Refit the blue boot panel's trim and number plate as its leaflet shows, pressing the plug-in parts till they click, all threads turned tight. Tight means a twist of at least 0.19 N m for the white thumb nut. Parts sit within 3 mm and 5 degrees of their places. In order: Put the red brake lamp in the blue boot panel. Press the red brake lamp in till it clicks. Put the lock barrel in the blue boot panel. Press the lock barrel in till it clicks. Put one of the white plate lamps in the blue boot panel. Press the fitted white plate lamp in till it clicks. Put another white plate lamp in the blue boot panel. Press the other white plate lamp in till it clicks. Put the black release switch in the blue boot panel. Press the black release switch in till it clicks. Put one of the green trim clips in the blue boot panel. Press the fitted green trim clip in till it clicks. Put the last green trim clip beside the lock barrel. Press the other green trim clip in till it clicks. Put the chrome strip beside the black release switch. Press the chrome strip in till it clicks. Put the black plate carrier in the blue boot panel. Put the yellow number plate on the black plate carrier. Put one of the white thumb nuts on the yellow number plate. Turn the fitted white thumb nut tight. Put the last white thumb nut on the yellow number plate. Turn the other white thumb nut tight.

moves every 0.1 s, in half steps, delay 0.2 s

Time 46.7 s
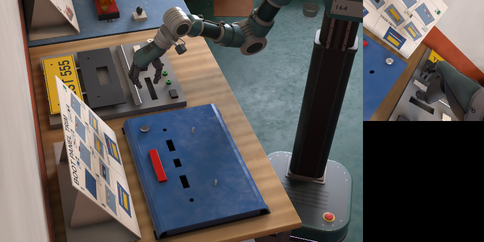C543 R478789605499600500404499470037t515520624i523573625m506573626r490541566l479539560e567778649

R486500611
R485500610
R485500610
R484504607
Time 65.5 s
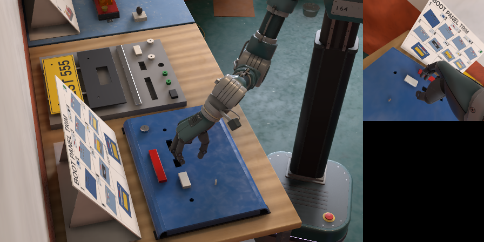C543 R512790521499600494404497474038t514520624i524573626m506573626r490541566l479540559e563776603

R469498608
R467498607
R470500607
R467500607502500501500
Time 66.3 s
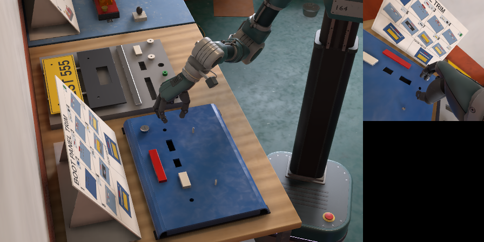C543 R500789562498600494404497473038t514520624i524573626m506573626r490541566l479540559e562779637

R469498608502500501500e511480580
R469500608
R467498607503500500500
R468500605503500500500
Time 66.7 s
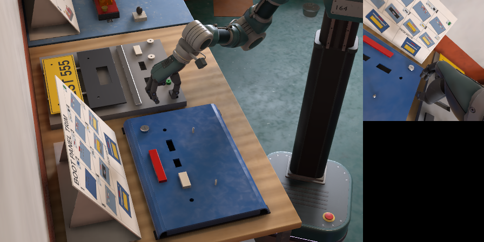C543 R493789584499600496404498473038t514520624i524573626m506573626r490541566l479540559e564776653

R470500607
R470500607502500501500
R470498607
R468500605502500501500
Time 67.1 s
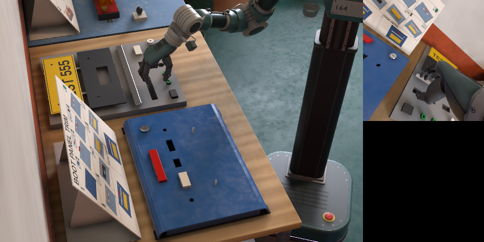C543 R486789608499600497404498472038t514520624i524573626m506573626r490541566l479540559e569770669

R468500605503500500500
R468500605
R468498605502500501500
R468498605
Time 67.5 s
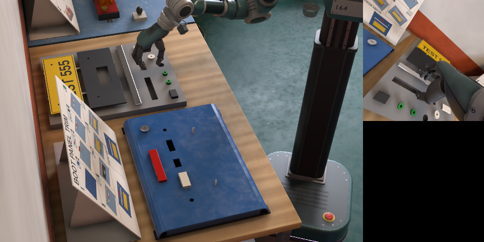C543 R479789629499600498404499472038t514520624i524573626m506573626r490541566l479540559e572765678

R469498604502500501500
R469500604
R471506602
R472520593
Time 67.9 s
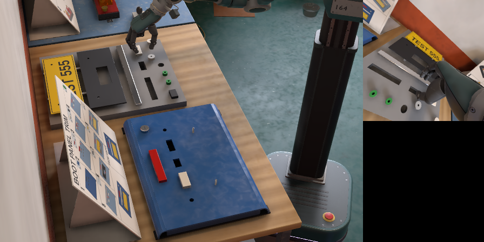C543 R472789651499600499404499472038t514520624i524573626m506573626r490541566l479540559e573759684

R475536578
R484550553
R492552529
R499544509
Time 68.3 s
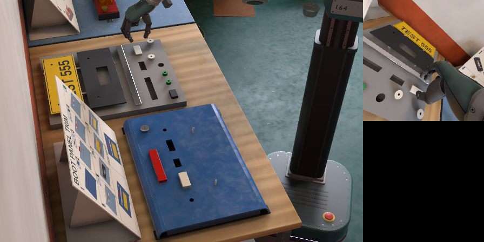C543 R467794669499600499404499472038t514520624i524573626m506573626r490541566l479540559e572756686

R502530501
R504516498
hold
hold
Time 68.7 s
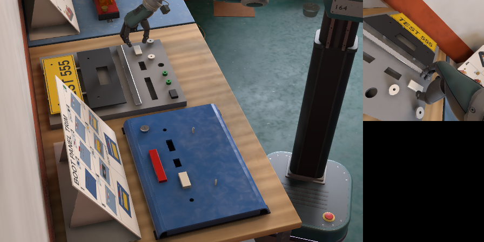C543 R466802672499600499404499472038t514520624i524573626m506573626r490541566l479540559e572758685

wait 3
R501498496
hold
hold
R501500496
hold
hold
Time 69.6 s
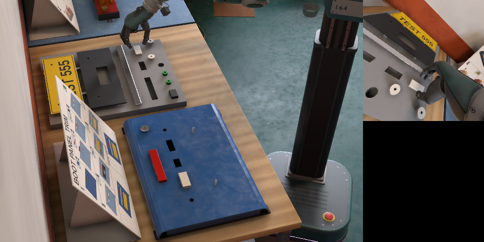C543 R466803672499600499404499472038t514520624i524573626m506573626r490541566l479540559e572758685

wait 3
R503506500
R503516500
R504526498
R504528498
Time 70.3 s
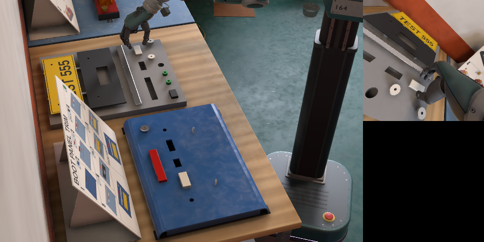C543 R466804672499600499404499472038t514520624i524573626m506573626r490541566l479540559e572759684

R504526498502500501500
R503518500
R501510498
hold
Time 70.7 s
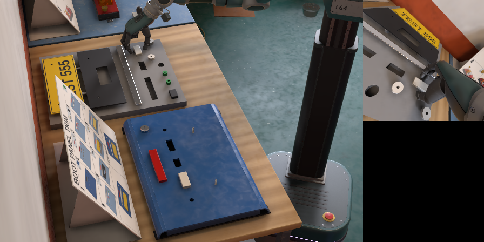C543 R466809671499600500404499472038t514520624i524573626m506573626r490541566l479540559e573760683

hold
Rt500505500i500494500m500494500
hold
Ri500494500m500494500
Rt500505500i500494500m500494500
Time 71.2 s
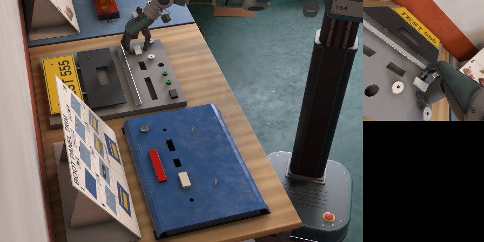C543 R466809672499600500404499472035t515520624i524570626m506570626r490541566l479540559e572760683

Rt500505500i500494500m500494500
Rt500506500i500496500m500494500
Rt500506500i500500499m500500499
Rt500507499
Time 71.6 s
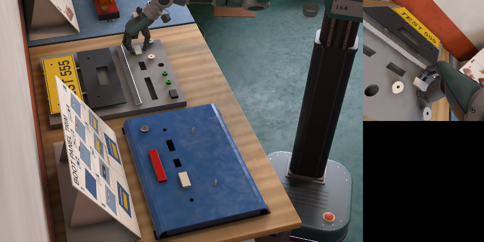C543 R466809672499600500404499472027t515523625i524565626m506565626r490541566l479540559e572760683

Rt500507500
Rt500507500
Rt500502499
Rt501506498i499497500m500497499
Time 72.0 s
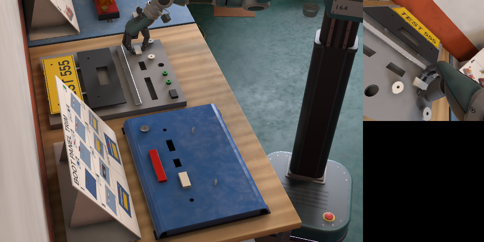C543 R466809672499600500404499472022t515528625i524565625m506565625r490541566l479540559e572760683

Rt501510497i499495499m500495498r500500497l500500497
hold
Rt501511498m500495499r500500497
Rr500500497l501501498
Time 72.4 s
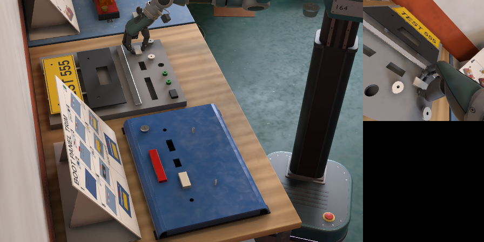C543 R466809672499600500404499472021t515528624i524564625m506564625r490541565l479540558e572760683

Rl501501498
Rt501510497r500500497l501501498
Rr500500497l500500498
hold
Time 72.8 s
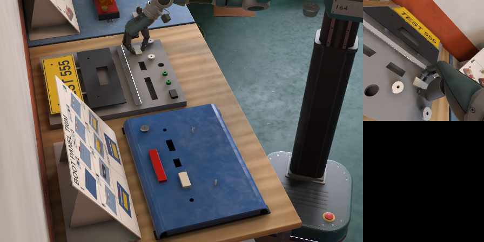C543 R466809672499600500404499472020t515529625i524564625m506564625r490541561l479540555e572760683

R502496497r500501497l500500498
R502486497
R501476498
R503466500r499501499l500501499
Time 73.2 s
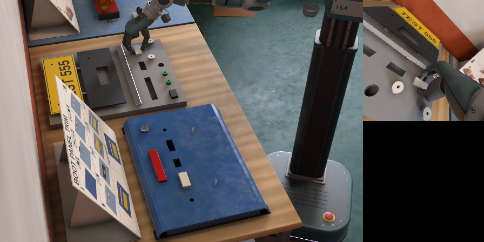C543 R466809671499600500404499472020t515529624i524564625m506564625r490541557l479541552e572760683

R504452495
R504440488
R510438463
R518446434
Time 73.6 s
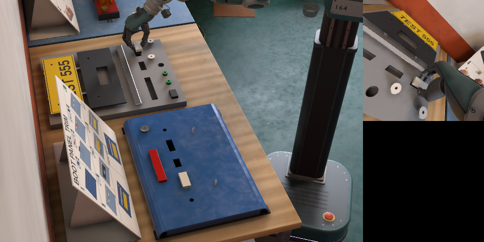C543 R466803671499600500404499472020t515529624i524564625m506564625r490542556l478541551e573758685

R525468407
R527488394
R529500388
R530500386
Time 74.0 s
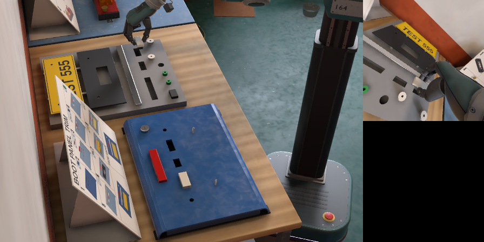C543 R469793660498600500404498472020t515529624i524564625m506564625r490542556l478542551e573758685

R530498386
R532498387
R530498386
R529500388
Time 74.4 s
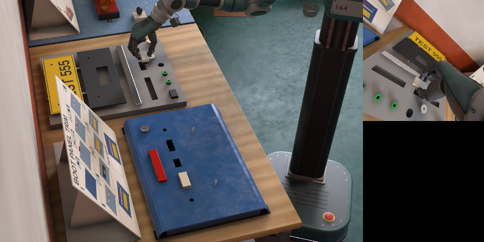C543 R476793635498600500404498472020t515529624i524564625m506564625r490542556l478542551e572765677

R529500388
R531500389
R532500387
R532500387t500509498m500495498r500501500
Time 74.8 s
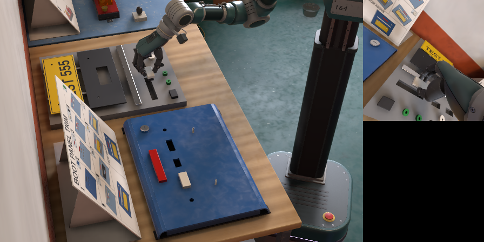C543 R481793616498600500404498472020t515529624i524564625m506564625r490542556l478542551e570769670

R532498387
R531498389500498500500
R531500389
R532500390
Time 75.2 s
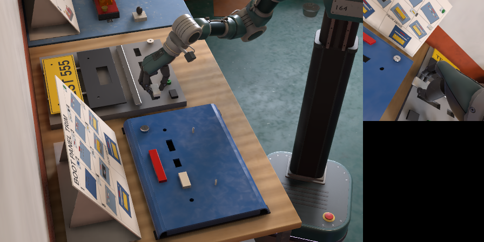C543 R487793590498600500404498472020t515529624i524564625m507564625r490543556l478542551e564775654

R532498390
R532498390
R530500393
R529504405
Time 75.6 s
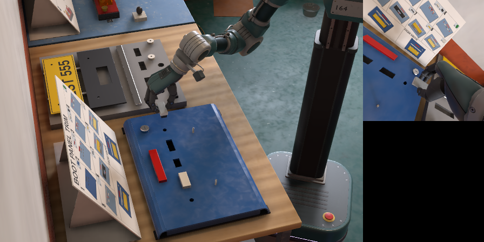C543 R493793568498600500404498471020t515529624i524564625m507564625r490543556l478542551e560778638

R523518428
R517532453
R509536477
R505528494
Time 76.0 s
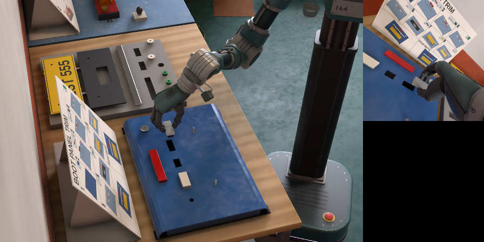C543 R497794552498600500404498472020t515529624i524564625m507564625r490543556l478542551e559778627

hold
R503504502
hold
R502500501
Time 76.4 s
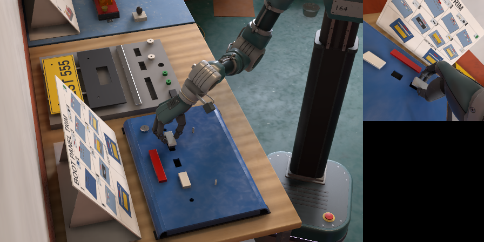C543 R498800549498600500404498472020t515529624i524564625m507564625r490543556l478542551e561779626

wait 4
R503498502
R502498504
R502498504
hold
R503498502
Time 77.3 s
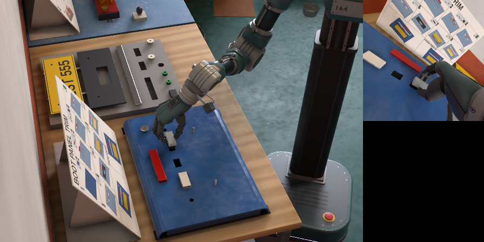C543 R498800549498600500404498471020t515529624i524564625m507564625r490543556l478542551e561779626

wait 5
R503502502497498498500
R503506502494498498500e498498513
R503508502494498498500m499494497
R502508501
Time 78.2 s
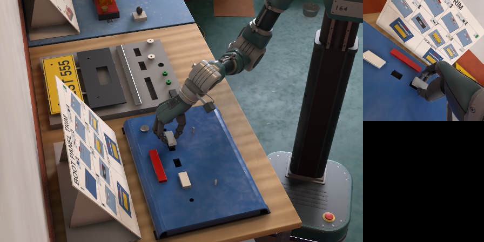C543 R498801549499600499404498471020t515529624i524564625m507564625r490543556l478542551e561779626

hold
hold
hold
hold
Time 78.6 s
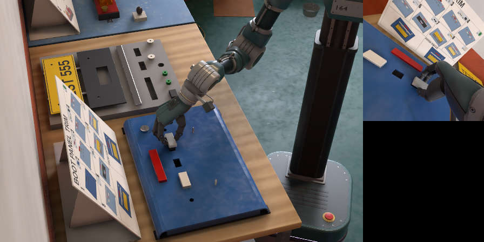C543 R498802549500600496405499470020t515529624i524564625m506563625r490543556l478542551e562779628

R503498502
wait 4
R502500501500498500500m500496499
R502502501
R502504501
R503504502
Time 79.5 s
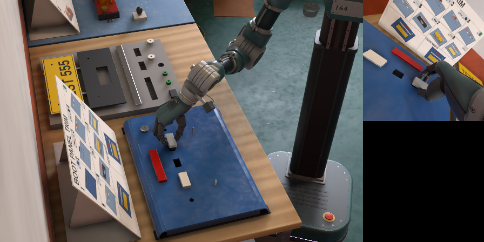C543 R498803549500600497405499469020t515529624i524564625m506564625r490543556l478542551e562779628

R504504501
R502504501
R502504501
R502502501
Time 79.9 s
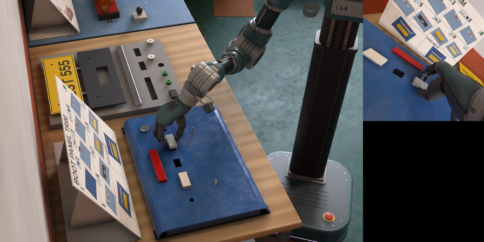C543 R498804549500600497405499469020t515529624i524564625m506564625r490543556l478542551e562779629

hold
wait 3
R502502501
R502506501
R503508502
